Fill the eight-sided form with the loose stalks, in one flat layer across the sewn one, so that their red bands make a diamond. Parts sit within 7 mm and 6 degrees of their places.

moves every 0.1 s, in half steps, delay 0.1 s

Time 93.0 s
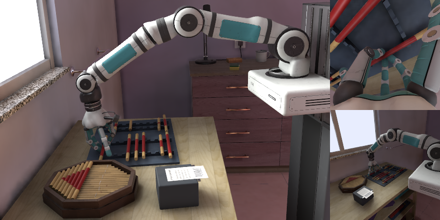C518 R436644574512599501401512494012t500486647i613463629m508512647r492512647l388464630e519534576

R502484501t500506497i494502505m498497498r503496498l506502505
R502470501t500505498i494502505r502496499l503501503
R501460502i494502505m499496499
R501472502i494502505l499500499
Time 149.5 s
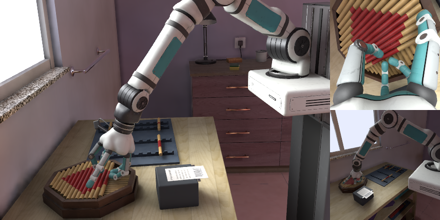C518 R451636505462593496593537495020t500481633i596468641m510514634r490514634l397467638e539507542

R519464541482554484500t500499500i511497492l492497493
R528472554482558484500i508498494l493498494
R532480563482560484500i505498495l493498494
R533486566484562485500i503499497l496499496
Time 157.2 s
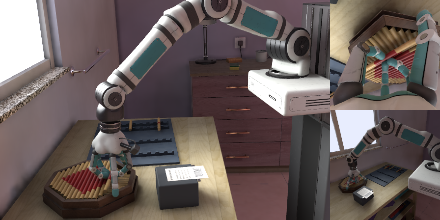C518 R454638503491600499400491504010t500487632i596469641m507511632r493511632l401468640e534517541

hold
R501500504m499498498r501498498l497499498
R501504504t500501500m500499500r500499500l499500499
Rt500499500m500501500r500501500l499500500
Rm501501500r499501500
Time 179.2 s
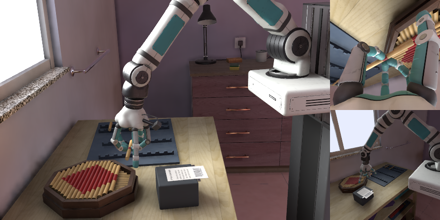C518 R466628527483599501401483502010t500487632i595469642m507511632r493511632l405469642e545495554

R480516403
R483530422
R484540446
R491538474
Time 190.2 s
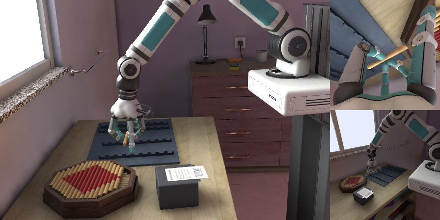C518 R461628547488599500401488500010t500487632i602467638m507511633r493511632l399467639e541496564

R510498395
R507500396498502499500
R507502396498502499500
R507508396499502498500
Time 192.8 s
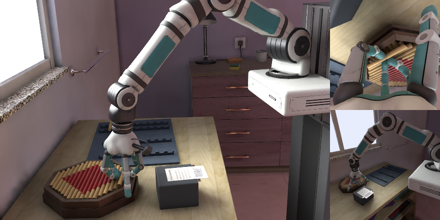C518 R462639503491600499400491504012t500486633i602467638m508511633r492511633l399467639e537512541

R495498503t500496500i501499499m502504500r497504500
R495498503i503499498m502503500l496499497
R499496502
R503492503i504499497l495498496
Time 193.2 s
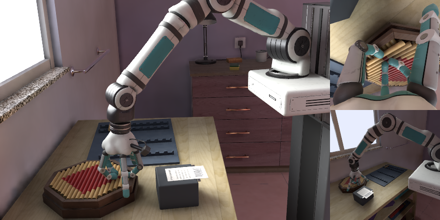C518 R461639502491600499400491504019t500482633i605466636m510514633r490514633l397467638e537512541

R503484503i505498496l494498495
R502476507t500499500i505498496m501501500r499501500l494498495
R498462522l495498495
R493452546500498500500i504499496m501501500l496499496
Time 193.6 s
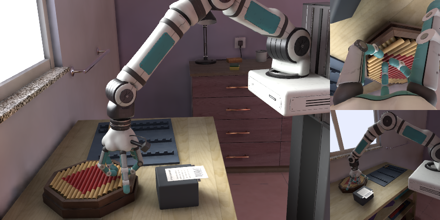C518 R461636503491600499400491504021t500481633i609465633m510515633r489515633l390464632e537511541

R485458575i503499497
R481474596499498502500i504499496
R480486607501498502500
R481494609501498502500
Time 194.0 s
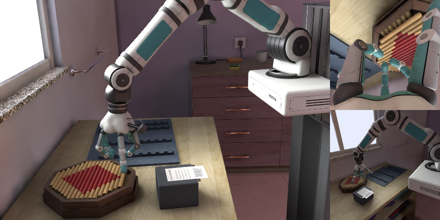C518 R457628520490599499401490502022t500481633i610465632m511516633r488516633l388464629e539504549

R479496608
R479498608501498502500
R479498608
R479496608499498502500
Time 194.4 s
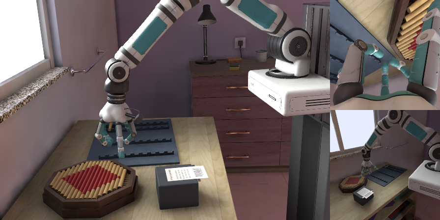C518 R453628543489599500401489500022t500481633i610465632m511516633r488516633l388464629e537501560

R479496608499498502500
R479498608501498502500
R479498608
R479498608501498502500
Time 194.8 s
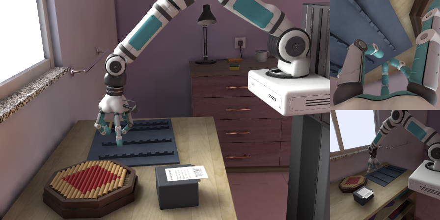C518 R448628566487599499401487499022t500481633i610465632m511516633r488516633l388464629e535501571

R479498608
R479500608501498502500
R479498608
R480498607501498502500
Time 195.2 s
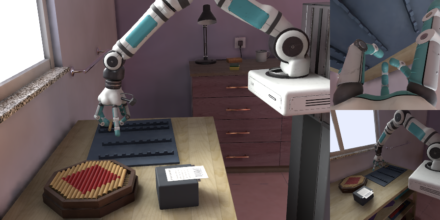C518 R443628589486599499401486498022t500481633i610465632m511516633r488516633l388464629e533504582

R482498607
R479498608501498502500
R479504608
R480512605501498504500
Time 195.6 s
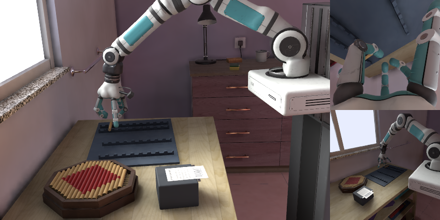C518 R438628612485599499401485496022t500481633i610465632m511516633r488516633l388464629e531509592

R484528593
R486542577
R491548545501498502500
R497542518
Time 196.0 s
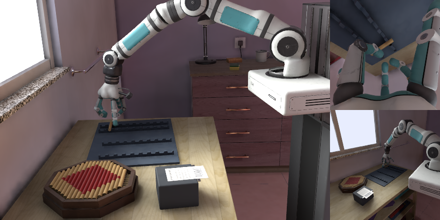C518 R435635631484599499401484495022t500481633i610465632m511516633r488516633l388464629e528519602

R501522502
R502506499
hold
hold
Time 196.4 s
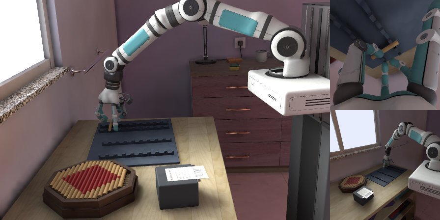C518 R434640632483598499402483494022t500481633i610465632m511516633r488516633l388464629e527523604

hold
hold
R503496497
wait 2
R502498499
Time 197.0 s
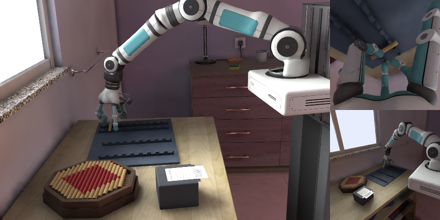C518 R434640631483598500402483494022t500481633i610465632m511516633r488516633l388464629e527523604

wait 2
R502512501
R502526501
R502528501
R500520500
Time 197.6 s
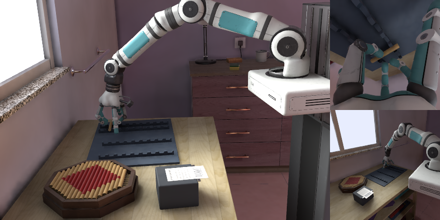C518 R435644631483599499402483494022t500481633i610465632m511516633r488516633l388464629e526525604

R501512498
R502508499
hold
hold
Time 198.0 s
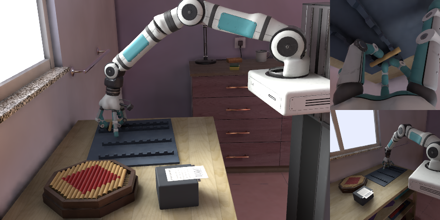C518 R434647631483598500402483494022t500481633i610465632m511516633r488516633l388464629e525527604

Rt500502500i503499497m499498500r501498500
Rt500505500m497496500r503496500
Rt500505500m497496500r503496500
Rt500505500m497496500r503496500
Rt500501499m499498499r501499499
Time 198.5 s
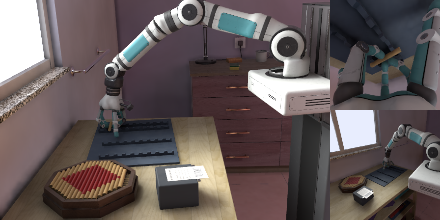C518 R434647631483598500402483494014t500485633i610465632m509512633r491513633l388464629e525527604

Rt500503498i500499500m498497498r502497498l503501503
Rt500503498i497501502l505502505
R502492499i496501504l506502505
R502484499i495502504l506502505
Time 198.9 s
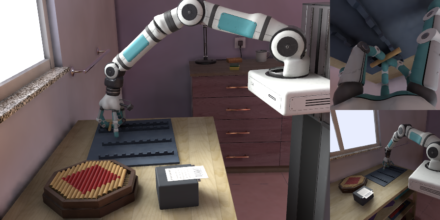C518 R434646631483598500402483494010t500487632i608465633m507511632r492511632l390465632e525527604

R502470499i494502505m499497498l506502505
R502462501i494502504l506502505
R502470501l506502504
R502488501
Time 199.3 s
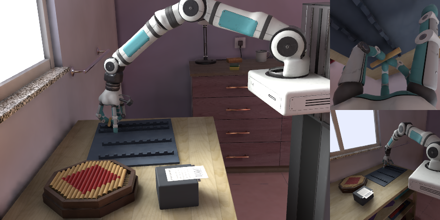C518 R434640631482598500402482494010t500487632i602467639m507511632r492511632l397467638e526524604

Ri496501502l503501502
Ri495502503l504501502
R502494499
R504474495
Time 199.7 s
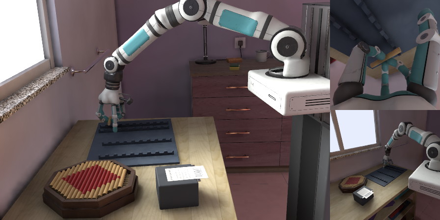C518 R434640632483598500402483494010t500487632i597469641m507511632r492511632l402468641e527523604

R506454487500502500500
R512446458501502498500
R519452428499502498500
R525466407499502498500
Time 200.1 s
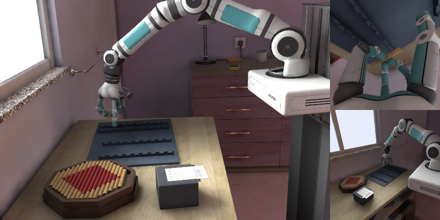C518 R436631625483599500402483495010t500487632i595469642m507511632r492511632l404469641e529517601

R529480398501502498500
R528492394501502498500
R528496394499502498500
R528498396499502498500
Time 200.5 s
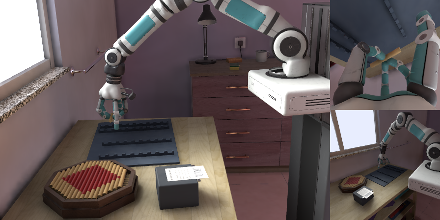C518 R441628606484599500401484497010t500487632i595469642m507511632r492511632l404469641e532507591

R528498394499502498500r502497498
R528500394499502498500
R528498396
R530498396501502498500
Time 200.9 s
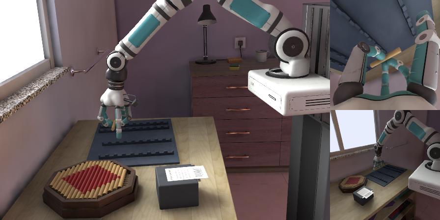C518 R447628581486599500401486499010t500487632i595469642m507511632r493511632l404469641e535502580

R528498396499502498500
R528498396499502498500
R528498396499502498500
R528498396
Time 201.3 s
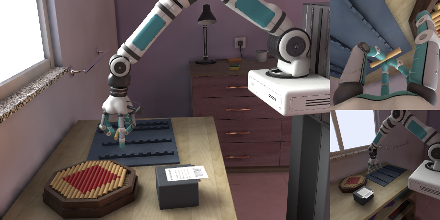C518 R453628558488599500401488500010t500487632i595469642m508511632r493511632l404469641e537499570

R528498396499502498500
R528498396
R528498396499502498500
R529498398
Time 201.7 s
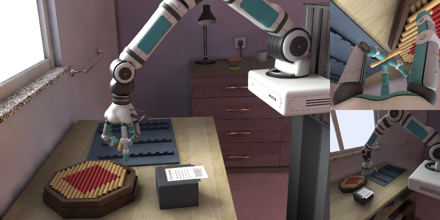C518 R458628535489599500401489502010t500487632i595469642m508511632r493511632l404469641e539499559

R529500398499502498500
R527508398
R524516401499502498500
R517530420
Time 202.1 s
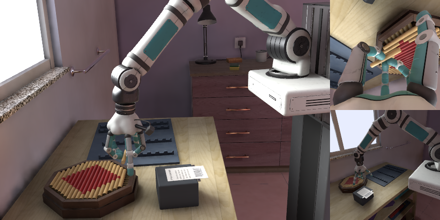C518 R464630513491600501400491503010t500487632i595469642m508511632r493511632l404469641e541502548

R510540445500502500500
R503538474500502500500
R500524494
R499510502
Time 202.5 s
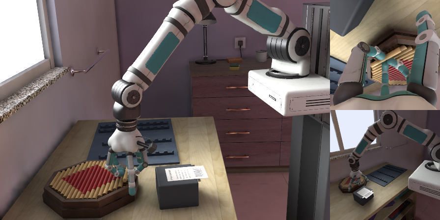C518 R465637502491600501400491505010t500487632i595469642m508511632r493511632l404469641e539509540

hold
hold
R501498502
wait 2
R501498504
hold
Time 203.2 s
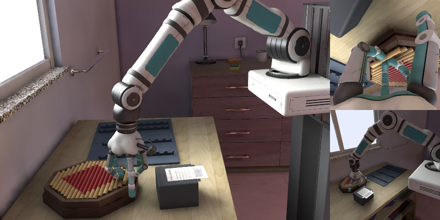C518 R465638502491600501400491504010t500487632i595469642m508511632r493511632l404469641e539510540

hold
Rt500501500r501496497
hold
hold
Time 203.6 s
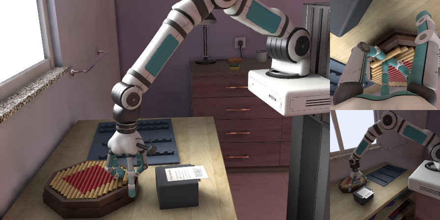C518 R465639502491600501400491504010t500487632i595469642m507511632r493511632l404469641e539510540

R501500502m499499499r500498499
R501502502t500500499m500501500r500501500
Rm501501500
Rt500499499r500501500
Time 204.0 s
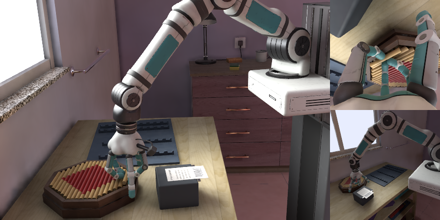C518 R465639502491600501400491504011t500487632i595469642m507511632r492511632l404469641e539510540

R499498502t500499500m501501500r499501500
Rt500498500m501501500r499502500
R501496502t500496500i503499498m502503500r497503500l497499498
R505492504r498503500
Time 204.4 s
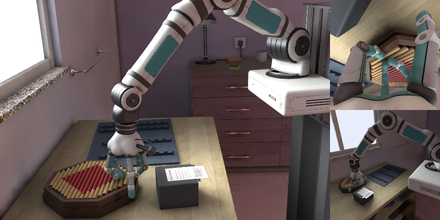C518 R465639502491600501400491504014t500485632i595469642m508512632r492513632l404469641e538510540

R506484502i508497495m502502500l493498495
R503474503i510497493r499501500l490497493
R505458512i510496492l489496492
R510442524499500498500t500498500i509497493m502502500r498501500l490497493
